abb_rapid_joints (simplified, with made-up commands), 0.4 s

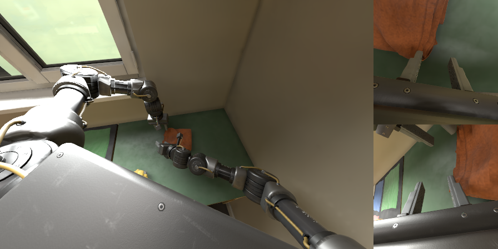R joints 40 -7 -94 82 0 -38 90, 383 291 76, 36 78 -51, 54 -62 -57, 43. L joints 78 48 -105 102 -66 -14 -16, 479 343 71, 5 -2 -100, -38 92 -4, 48. Torso joints 824. Base. Head 22 53. Camera 119 29 712, 56 22 -80, 38 -93 0
T_ROB_R: MoveAbsJ [39.6,-7.4,-94.3,82.4,0.2,-38.4,90.2], v10, fine, tool0;
T_ROB_R: g_MoveTo 43.4;
T_ROB_L: MoveAbsJ [78.2,48.1,-104.9,101.7,-65.6,-14.2,-15.9], v10, fine, tool0;
T_ROB_L: g_MoveTo 47.8;
Set_torso [824.4];
Set_base [0.0,0.0,0.0];
Set_head [22.0,53.0];

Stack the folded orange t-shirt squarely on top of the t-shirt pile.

T_ROB_R: MoveAbsJ [40.5,-6.1,-91.1,89.4,-3.9,-49.0,92.3], v80, fine, tool0;
T_ROB_R: g_MoveTo 50.1;
T_ROB_L: MoveAbsJ [80.8,46.2,-103.7,104.8,-68.4,-15.1,-13.3], v80, fine, tool0;
T_ROB_L: g_MoveTo 50.1;
Set_base [0.1,0.0,0.0];
Set_head [21.9,53.0];
